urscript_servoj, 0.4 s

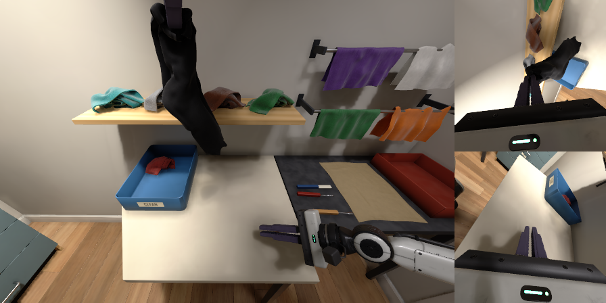R joints 42 72 -81 122 91 -14 95, 390 -122 68, 36 75 -56, 80 7 60, 7. L joints 146 13 -95 80 -88 101 -12, 510 93 601, 72 25 -65, -61 -21 -76, 5. Torso joints 394. Base. Head 0 38. Camera 157 0 576, 79 0 -61, 0 -100 0
servoj([0.7357, 1.2638, -1.4090, 2.1306, 1.5896, -0.2475, 1.6613]) # right
rq_move(241) # right
servoj([2.5416, 0.2331, -1.6622, 1.3923, -1.5395, 1.7662, -0.2043]) # left
rq_move(246) # left
set_torso([0.394])
set_base([0.000, 0.000, 0.0000])
set_head([-0.0020, 0.6591])

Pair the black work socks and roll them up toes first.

servoj([0.6665, 1.1870, -1.3209, 2.1032, 1.1541, -0.2213, 1.2102]) # right
rq_move(238) # right
servoj([2.5423, 0.2325, -1.6621, 1.3917, -1.5398, 1.7664, -0.2025]) # left
rq_move(252) # left
